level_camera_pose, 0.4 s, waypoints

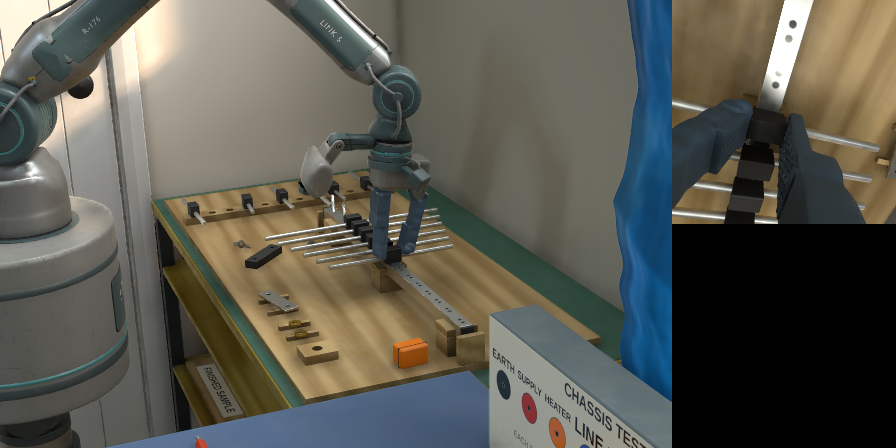R 46 622 1642, -11 99 -5, -94 -12 -33, 26. Base. Camera 707, -2 33 94, 100 5 0
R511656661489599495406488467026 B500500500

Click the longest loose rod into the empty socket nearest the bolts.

R511654661489599495406488467037
